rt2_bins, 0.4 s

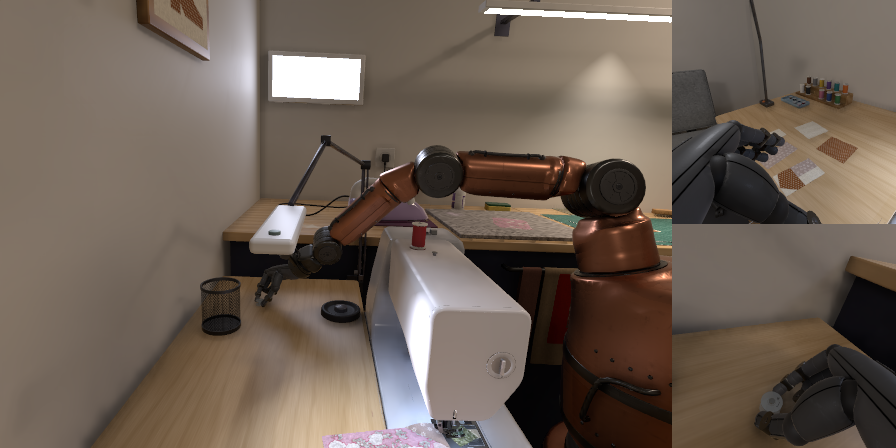R 441 -756 772, 57 -8 -82, -14 -99 -1, 11, tips 13 22 105, 13 54 106, 5 37 62, -9 34 55. L 516 54 954, 41 -61 -68, -87 -48 -9, 81, tips 13 10 103, 18 -89 104, 3 -89 105, -11 -90 102. Camera 972 -2 1171, -70 -68 -22, -70 71 4

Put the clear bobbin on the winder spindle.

0 128 129 129 127 126 128 255 128 135 126 129 120 125 128 128 126 128 128 126 128 128 128 128 128 128 0 128 128 128 128 128 128 128 128 128 128 128 128
